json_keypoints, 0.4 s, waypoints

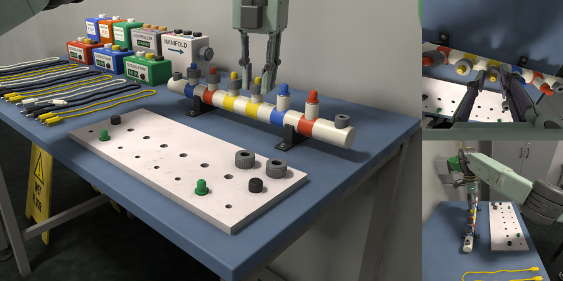R 779 -162 897, 0 0 -100, 29 -96 0, 29. Base. Camera 252 -593 1099, 62 66 -43, 72 -69 -2
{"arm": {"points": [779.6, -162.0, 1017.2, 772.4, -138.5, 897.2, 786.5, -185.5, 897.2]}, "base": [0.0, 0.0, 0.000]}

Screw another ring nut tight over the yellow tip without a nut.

{"arm": {"points": [779.7, -162.7, 1017.8, 792.4, -144.5, 897.8, 766.8, -180.6, 897.8]}, "base": [-0.2, 0.1, 0.000]}
